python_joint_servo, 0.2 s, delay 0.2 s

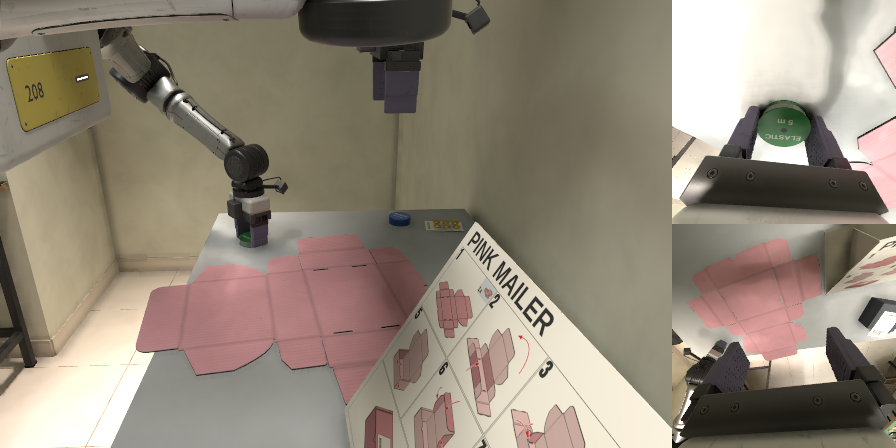R joints 92 10 -83 92 92 -97 83, 487 49 384, 0 0 -100, 0 -100 0, 94. L joints -27 70 -17 116 49 -62 71, 242 443 17, 0 0 -100, 58 -81 0, 57. Torso joints 422. Base. Camera 367 -616 483, 6 92 -38, 100 -7 0
right.servo_j([1.606, 0.171, -1.457, 1.608, 1.610, -1.689, 1.442])
right.gripper.move(0.094)
left.servo_j([-0.473, 1.214, -0.301, 2.026, 0.855, -1.077, 1.235])
left.gripper.move(0.057)
torso.move(0.422)
base.move(0.000, 0.000, 0.000)

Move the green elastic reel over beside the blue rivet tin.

left.servo_j([-0.523, 1.326, -0.233, 2.123, 0.923, -1.085, 1.287])
left.gripper.move(0.051)
